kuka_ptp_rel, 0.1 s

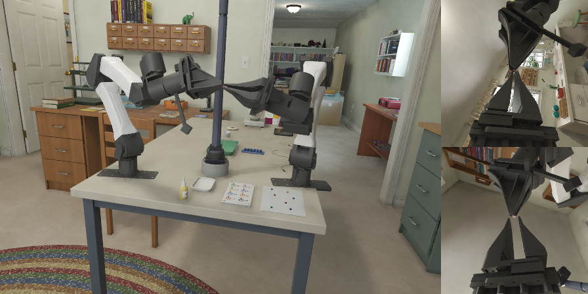R joints 51 -35 148 -45 65 -18, 236 8 334, 20 91 35, -83 35 -44, 16. L joints 25 -14 146 -78 35 102, 245 31 329, 7 -94 33, 35 -29 -89, 6. Camera 975 28 391, -96 -1 -29, -3 100 5

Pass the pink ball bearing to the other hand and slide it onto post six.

R: PTP_REL {A1 0.00, A2 0.24, A3 0.24, A4 -0.45, A5 0.03, A6 0.00}
L: GRIP(4.1)
